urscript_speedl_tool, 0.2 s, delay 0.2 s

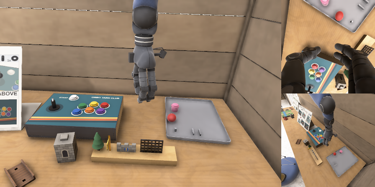R 13 318 604, -1 100 -1, 34 0 -94, 41, tips 0 -34 177, 15 29 178, -15 30 178. Base. Camera 443, 1 47 88, 100 -3 0

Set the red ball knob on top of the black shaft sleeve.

speedl(in_tool([0.168, 0.042, 0.039, -0.04, 0.01, 0.26]), a=5)
rq_move(203)
set_thumb([0.000, -0.013, 0.004])
set_index([0.000, 0.016, 0.004])
set_middle([0.000, 0.016, 0.004])
set_base([0.000, 0.000, 0.00])
